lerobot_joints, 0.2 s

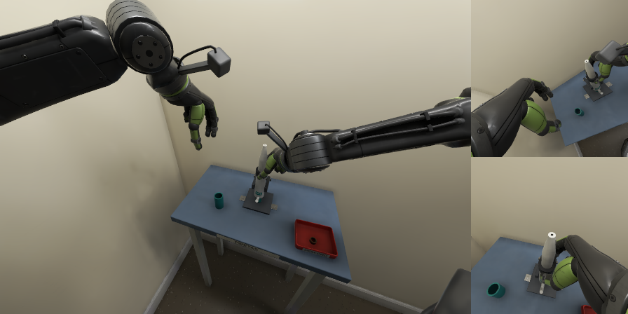R joints -32 133 37 132 63 -57 137, 469 -199 157, 31 38 -87, 78 -63 0, 32, tips 14 23 124, 24 70 126, 6 70 126, -10 43 56, -22 42 51. L joints 120 20 -84 91 94 -78 46, 468 -28 301, 0 0 -100, -86 51 0, 52, tips 15 -13 124, 23 -80 125, 6 -80 125, -10 -40 66, -21 -39 59. Torso joints 299. Base. Camera 108 -23 485, 80 -19 -57, -23 -97 0
{"right_j1.pos": -32.3, "right_j2.pos": 133.0, "right_j3.pos": 36.9, "right_j4.pos": 131.9, "right_j5.pos": 63.4, "right_j6.pos": -56.7, "right_j7.pos": 137.5, "right_grip.pos": 33, "right_thumb_x.pos": 14.4, "right_thumb_y.pos": 23.1, "right_thumb_z.pos": 124.1, "right_index_x.pos": 24.4, "right_index_y.pos": 69.9, "right_index_z.pos": 125.8, "right_middle_x.pos": 5.9, "right_middle_y.pos": 70.0, "right_middle_z.pos": 125.8, "right_ring_x.pos": -10.0, "right_ring_y.pos": 43.2, "right_ring_z.pos": 55.7, "right_little_x.pos": -21.9, "right_little_y.pos": 41.8, "right_little_z.pos": 50.6, "left_j1.pos": 120.2, "left_j2.pos": 20.1, "left_j3.pos": -83.8, "left_j4.pos": 91.1, "left_j5.pos": 93.5, "left_j6.pos": -78.3, "left_j7.pos": 45.5, "left_grip.pos": 54, "left_thumb_x.pos": 15.2, "left_thumb_y.pos": -13.4, "left_thumb_z.pos": 124.3, "left_index_x.pos": 23.5, "left_index_y.pos": -80.0, "left_index_z.pos": 125.1, "left_middle_x.pos": 6.3, "left_middle_y.pos": -80.2, "left_middle_z.pos": 125.2, "left_ring_x.pos": -9.7, "left_ring_y.pos": -40.1, "left_ring_z.pos": 65.5, "left_little_x.pos": -21.4, "left_little_y.pos": -38.8, "left_little_z.pos": 59.4, "t1.pos": 298.7, "forward.pos": 0.0, "left.pos": 0.0, "turn_left.pos": 0.0}

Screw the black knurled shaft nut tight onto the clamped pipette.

{"right_j1.pos": -39.2, "right_j2.pos": 138.0, "right_j3.pos": 46.8, "right_j4.pos": 131.4, "right_j5.pos": 67.0, "right_j6.pos": -73.5, "right_j7.pos": 152.3, "right_grip.pos": 18, "right_thumb_x.pos": 18.3, "right_thumb_y.pos": 50.9, "right_thumb_z.pos": 115.1, "right_index_x.pos": 22.6, "right_index_y.pos": 54.7, "right_index_z.pos": 121.7, "right_middle_x.pos": 5.5, "right_middle_y.pos": 55.3, "right_middle_z.pos": 120.4, "right_ring_x.pos": -10.1, "right_ring_y.pos": 43.5, "right_ring_z.pos": 55.6, "right_little_x.pos": -21.2, "right_little_y.pos": 41.0, "right_little_z.pos": 51.1, "left_j1.pos": 120.3, "left_j2.pos": 20.0, "left_j3.pos": -83.7, "left_j4.pos": 90.9, "left_j5.pos": 93.6, "left_j6.pos": -78.4, "left_j7.pos": 45.5, "left_grip.pos": 54, "left_thumb_x.pos": 15.3, "left_thumb_y.pos": -13.6, "left_thumb_z.pos": 124.3, "left_index_x.pos": 23.5, "left_index_y.pos": -79.9, "left_index_z.pos": 125.1, "left_middle_x.pos": 6.3, "left_middle_y.pos": -80.1, "left_middle_z.pos": 125.3, "left_ring_x.pos": -9.8, "left_ring_y.pos": -40.2, "left_ring_z.pos": 65.1, "left_little_x.pos": -21.2, "left_little_y.pos": -38.8, "left_little_z.pos": 59.4, "t1.pos": 297.5, "forward.pos": -0.2, "left.pos": 0.1, "turn_left.pos": 0.0}
